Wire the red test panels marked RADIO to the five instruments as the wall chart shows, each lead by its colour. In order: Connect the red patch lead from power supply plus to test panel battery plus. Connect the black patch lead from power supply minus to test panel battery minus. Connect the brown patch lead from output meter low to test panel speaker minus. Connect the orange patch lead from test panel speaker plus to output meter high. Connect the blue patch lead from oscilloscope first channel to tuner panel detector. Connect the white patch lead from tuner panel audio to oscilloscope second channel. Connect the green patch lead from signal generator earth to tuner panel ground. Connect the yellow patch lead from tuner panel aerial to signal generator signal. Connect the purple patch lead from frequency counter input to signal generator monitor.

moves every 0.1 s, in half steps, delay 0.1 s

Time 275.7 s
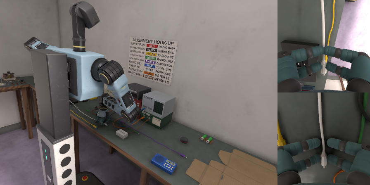C519 R451656501500600500552500586007t519489608i519512608m481513608r481487608e505596445 L354638557500600500448500415000t519505607i519494607m481489607r481511607e322524521

Rt500504501m500502501r500499501
Rt500504501i500496501
Rt500504501i500496501
hold
Rt500504501i500496501
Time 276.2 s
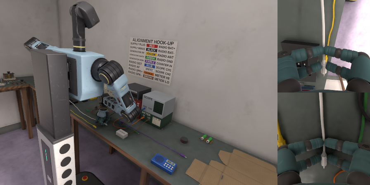C519 R451656501499600500551500586000t519493608i519509608m481514607r481487608e505596445 L354638557500600500448500415000t519505607i519494607m481489607r481511607e322524521

Rt500502499i500496498m500496499r500504499
Rt500505496i500491494m500490495r500510495
Rt500508493i500487489m500486490r500514490
Ri500487490m500487491
R503500498m500488492r500512492
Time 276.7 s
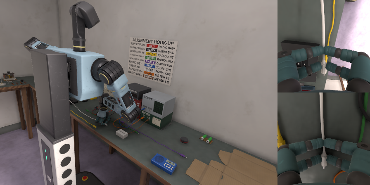C519 R451656501500600500551500586000t519494607i519506606m481511606r481490606e505597445 L354639557500600500448500415000t519505607i519494607m481489607r481511607e322524521

R503486498i500489492
R503470498
R502452499t500507495
R500446497e510490513
R500452497
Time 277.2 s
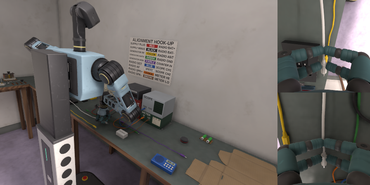C519 R452650501500600500552500586000t519494607i519506607m481511607r481490607e506596446 L354638557500600500448500415000t519505607i519494607m481489607r481511607e322524521

R500466497
hold
hold
hold
hold
R502482499500498500500t500508494i500488490m500487490r500513490 L503484498500504500500t500492494i500513490m500514490r500486490
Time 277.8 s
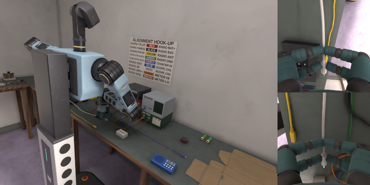C519 R452646501500600500552500586000t519494607i519506607m481511607r481490607e507595447 L354638557500600500448500415000t519505607i519494607m481489607r481511607e322524521

R503462498500494500500t500509493i500487489m500486489r500514489 L506468495500508500500i500513489m500515489r500485489
R506436498500490500500 L511448494500512500500t500491493i500514488m500515488e492480466
R509416496500486500500r500514488 L517432492500516500500r500485488
R513394497500482500500e533460543 L522416493500520500500
R519380498500480500500t500509493e549434561 L531404491500522500500
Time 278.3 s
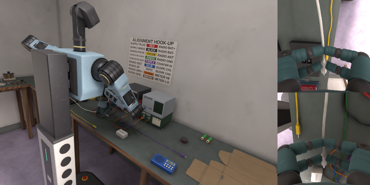C519 R453632500500600500545500589000t519494607i519506607m481511607r481490607e509592450 L357628556500600500441500419000t519505607i519494607m481490608r481511607e321519515

R532378506499478498500e566408570 L550400497500526500500
R547384512499476498500i500486489e574392564 L572404502500528500500
R565404519499474498500e577388544 L596420507500530500500
R575426523497476500500m500485489e574392521 L614438508500528500500
R581446524497476500500e570398502 L625454505500528500500
